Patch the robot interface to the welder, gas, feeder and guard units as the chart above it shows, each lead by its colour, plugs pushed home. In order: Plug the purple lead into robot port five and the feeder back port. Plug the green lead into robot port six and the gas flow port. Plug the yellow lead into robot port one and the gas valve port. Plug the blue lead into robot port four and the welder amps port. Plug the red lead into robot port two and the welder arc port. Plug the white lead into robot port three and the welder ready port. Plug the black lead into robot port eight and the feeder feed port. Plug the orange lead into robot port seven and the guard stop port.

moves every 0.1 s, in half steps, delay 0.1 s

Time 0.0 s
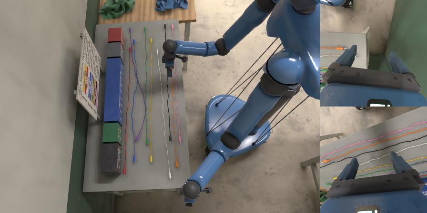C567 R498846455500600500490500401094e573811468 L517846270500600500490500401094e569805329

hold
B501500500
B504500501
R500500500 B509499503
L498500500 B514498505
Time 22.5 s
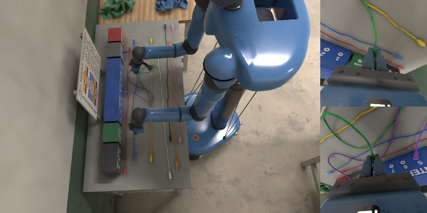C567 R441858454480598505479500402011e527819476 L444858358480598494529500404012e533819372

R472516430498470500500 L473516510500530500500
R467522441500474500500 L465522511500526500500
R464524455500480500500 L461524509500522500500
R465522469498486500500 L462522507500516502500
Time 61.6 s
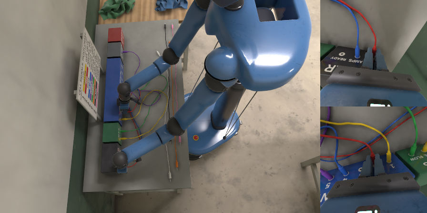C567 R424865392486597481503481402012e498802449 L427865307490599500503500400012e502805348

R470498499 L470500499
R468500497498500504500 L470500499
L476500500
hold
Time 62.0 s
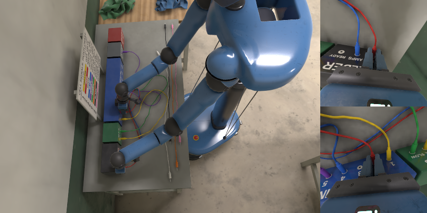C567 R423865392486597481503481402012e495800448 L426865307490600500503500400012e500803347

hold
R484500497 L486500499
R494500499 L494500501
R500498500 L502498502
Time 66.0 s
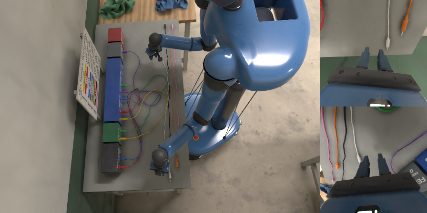C567 R472861494488598516415498448027e556819481 L485860298497598481599500487027e539820365

R530520570504516498500 L547520492498470500500
R520516550504510500500 L538520495500480500500
R513510531 L524516496500488500500
R505506516502502498500 L514510497500494500500
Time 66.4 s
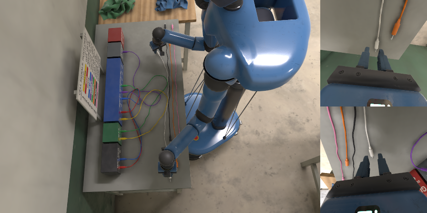C567 R476863503490598518412499453027e560819478 L491863296500598480600501501027e542820368

R503504508
R500502504500502500500 L502500500498498498500
L502500500
L502500500500500500500
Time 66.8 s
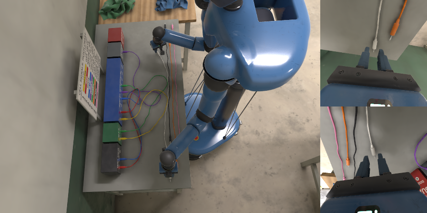C567 R476864504491598518411500454027e559819478 L492864296501598479600500503027e543820369

hold
hold
R502508500 L500508502500496500500
R502520498500502500500 L500520502500494500500
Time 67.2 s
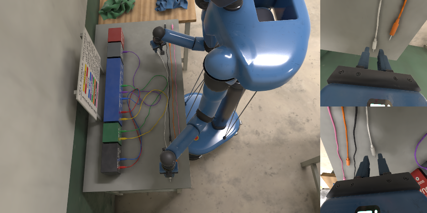C567 R476865504491598518411500454027e560819478 L493865296501598480600500504027e543820369

R502532498 L502532504500492500500
R502538498502502500500 L502538504500492500500
R502534498 L502534502
R500524500 L500526500
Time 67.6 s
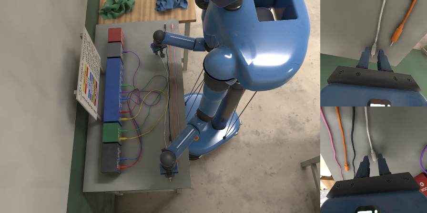C567 R477872503491598519410501456027e561819478 L493872297502598480600500508027e543820370

R500514502 L500516500
R500508500 L500506500
hold
hold
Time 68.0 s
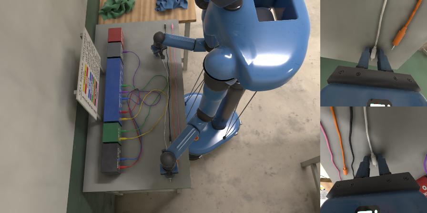C567 R477874503491598519410500456027e561819478 L493875297502598480600500508027e544820370

R500498500500500500473 L500500500500500500473
hold
hold
hold
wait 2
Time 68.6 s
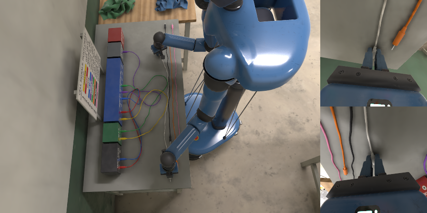C567 R477874503491598519410500456011e561819478 L493875297502598480600500508012e544820370

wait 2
R502490498 L500486504
R502478496 L499470508
R501462486500498500500 L489452515500506500500
R496450472500496502500 L478440522500514500500
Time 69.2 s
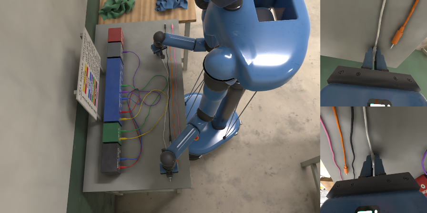C567 R477871502491598519410500456011e561819478 L492870298501598479600500508012e544820370

R484450453498490502500 L462448523500522500500
R470460438498484500500 L448462525500530500500
R461470427498480500500 L444472525502534500500
R459478419498478500500 L446480523502536500500
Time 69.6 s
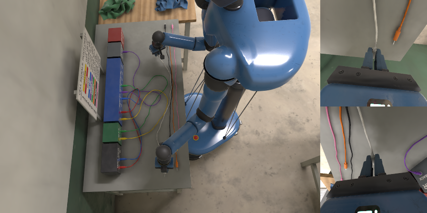C567 R471860489488598518416499446011e557819482 L482859304497598479599500485012e541820369

R460484415496476502500 L452488522500538500500
R462486415496474502500 L456492522500538500500
R464490415496472502500 L460496524502536500500
R466494413496470502500 L464498523502536500500
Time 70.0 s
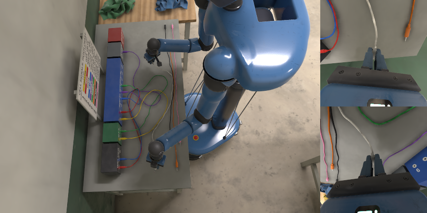C567 R464857473484598514426498433011e547820482 L473857309492598481592500461012e538820367

R468498412496468502500 L466500521500536502500
R468500412496468500500 L464500521500538502500
R468502412496468500500 L464500521500538500500
R468502410496468502500 L464502521500536500500
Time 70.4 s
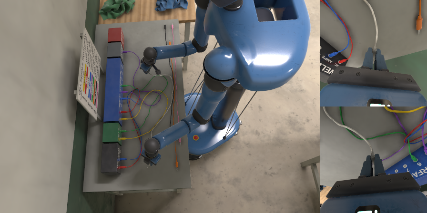C567 R456857451480598507447495415011e538820479 L464857314487598484575500434012e536820366

R470502412496468502500 L466502521500536500500
R470500412496468500500 L466500521500536500500
R470500414494468501500 L466500521502536500500
R470502414494468501500 L464500523502538500500
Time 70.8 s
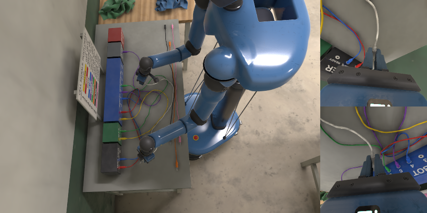C567 R450857434478598501466493406011e528819472 L457858318484598488557500418012e532819365

R467506419496470502500 L464502523500538500500
R467508425496474500500 L464502521500536502500
R466510435496476500500 L462506523500534502500
R463514441496478500500 L460508524500532500500
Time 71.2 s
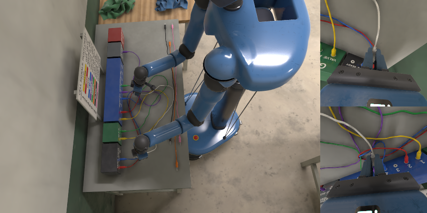C567 R443859416479597493487490401011e519816464 L449858323481598494531500405012e528818364

R462518451498482500500 L456516524500530500500
R462520461498486502500 L452522522500526500500
R469520471498490502500 L456524522500520500500
R476516480498494500500 L461522517500516500500
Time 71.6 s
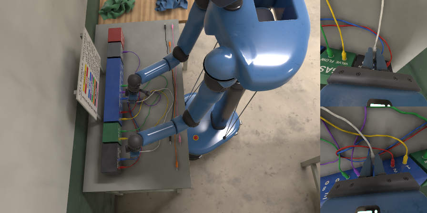C567 R435863406479597489500489401011e511812458 L438862328480598498510500401012e521816362

R485508489498496500500 L475516512500510500500
R492504497 L487506507500504502500
L494502505500502502500
R500500500 L498500502
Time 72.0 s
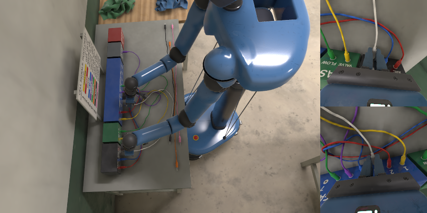C567 R431865404480597488503488401011e509810457 L433866331480598499504500400012e519815362

R500500500
hold
L500500500
hold
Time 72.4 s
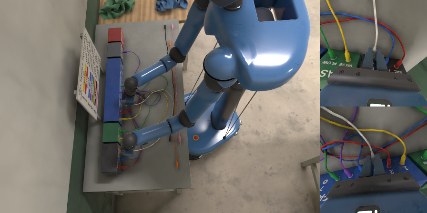C567 R431866404480597488503488401011e509810457 L433866331480598499503500400012e519815362

R500500500 L500500500
R494500501500498500500 L492498501
R486498499 L486498499
R482498500 L484500499
R482500500 L484500499502500500500
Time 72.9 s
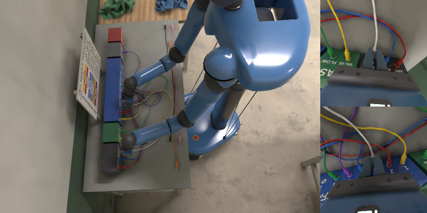C567 R429866404480597488504488401011e506809456 L431866331480598499503500400012e516814361

R482500500 L482500500
R480498500 L480498500
R476498498 L472500498
R468498497 L468500499
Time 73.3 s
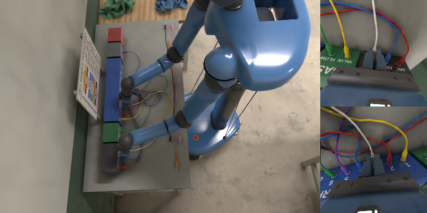C567 R426866404480597488504488401011e503807455 L428866331481598500504501400012e512813360

R468500499500500500500 L468500499
R468500497 L468500499
R472500496 L472500498
hold
